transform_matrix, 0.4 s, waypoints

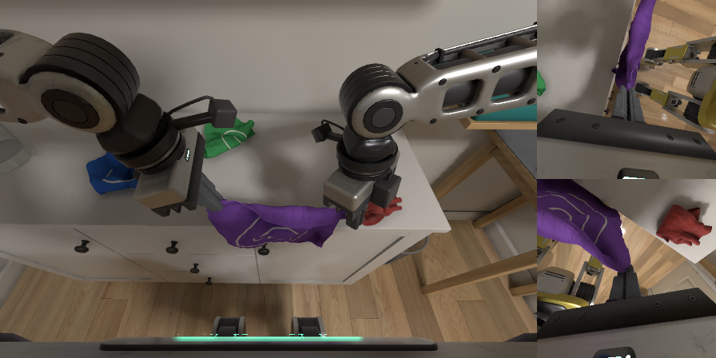R 276 -146 942, -19 -17 -97, 69 -72 0, 2. L 287 85 983, 2 -31 -95, -100 -7 1, 2. Base. Head 0 54. Camera 113 0 1286, 58 0 -81, 0 -100 0
right matrix: 0.699 0.690 -0.187 0.276 0.668 -0.723 -0.173 -0.146 -0.255 -0.004 -0.967 0.942; gripper: 0.002
left matrix: 0.067 -0.998 0.015 0.287 -0.950 -0.069 -0.305 0.085 0.306 0.006 -0.952 0.983; gripper: 0.002
base: 0.000 0.000 0.000
head: 0.000 0.948

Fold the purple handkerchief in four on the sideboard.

right matrix: 0.700 0.690 -0.184 0.276 0.668 -0.724 -0.172 -0.147 -0.252 -0.003 -0.968 0.936; gripper: 0.004
left matrix: 0.066 -0.998 0.016 0.287 -0.950 -0.068 -0.305 0.084 0.305 0.005 -0.952 0.977; gripper: 0.003
